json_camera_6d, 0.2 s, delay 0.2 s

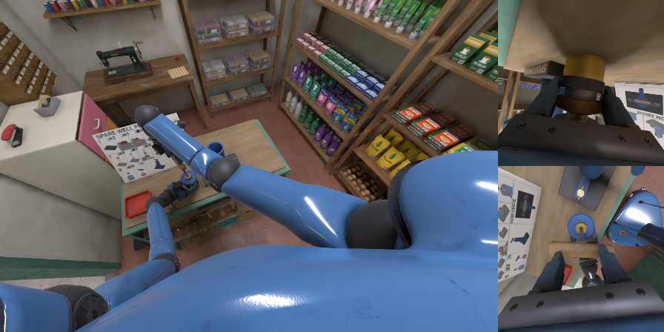R -321 -37 721, 0 53 85, 84 46 -29, 56. L -323 96 928, 45 -36 82, -85 -44 28, 67. Base. Camera 901, 0 -53 -85
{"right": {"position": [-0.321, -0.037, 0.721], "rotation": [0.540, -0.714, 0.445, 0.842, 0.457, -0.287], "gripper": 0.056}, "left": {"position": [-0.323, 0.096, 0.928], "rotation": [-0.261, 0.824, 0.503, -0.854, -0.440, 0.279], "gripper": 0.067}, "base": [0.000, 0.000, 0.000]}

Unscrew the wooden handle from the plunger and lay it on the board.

{"right": {"position": [-0.320, -0.037, 0.721], "rotation": [0.987, -0.137, 0.085, 0.161, 0.836, -0.525], "gripper": 0.056}, "left": {"position": [-0.322, 0.096, 0.928], "rotation": [-0.263, 0.821, 0.506, -0.852, -0.444, 0.277], "gripper": 0.057}, "base": [0.000, 0.000, 0.000]}
